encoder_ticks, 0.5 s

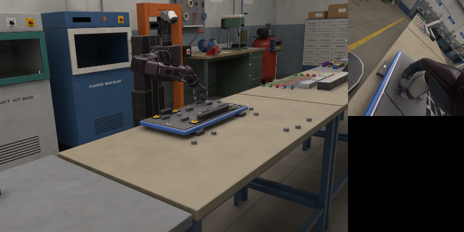R joints 106 84 -120 131 98 -44 -27, 352 -206 56, 0 0 -100, 41 91 0, 29, tips 12 18 105, 20 60 106, 5 60 105, -8 33 54, -18 33 49. Torso joints 628. Base. Camera 1048 -1898 468, -44 86 -26, 89 45 -3
3256,2999,683,3536,3162,1548,1746,29,12,18,105,20,60,106,5,60,105,-8,33,54,-18,33,49,628,0,0,2048

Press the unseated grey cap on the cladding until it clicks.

3281,3010,714,3540,3196,1504,1748,12,12,27,105,20,49,106,5,51,105,-8,34,55,-17,33,51,628,0,0,2048
